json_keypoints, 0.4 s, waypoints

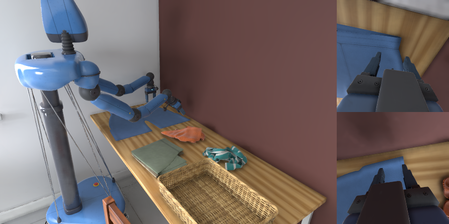R 787 -48 76, 62 5 -79, 7 -100 0, 51. L 695 336 68, 0 0 -100, 100 6 0, 65. Base. Camera -128 -1488 805, 44 80 -39, 87 -48 0
{"right": {"points": [712.9, -53.5, 170.8, 784.3, -12.4, 76.6, 789.4, -83.2, 76.4]}, "left": {"points": [694.9, 336.1, 188.1, 737.2, 338.8, 68.1, 652.3, 333.6, 68.2]}, "base": [0.0, 0.0, 0.000]}

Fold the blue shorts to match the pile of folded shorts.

{"right": {"points": [733.9, -53.7, 155.4, 804.9, -12.0, 61.2, 810.6, -82.8, 61.0]}, "left": {"points": [697.8, 350.3, 174.4, 738.1, 352.8, 54.4, 657.3, 347.9, 54.4]}, "base": [0.0, -0.1, 0.000]}
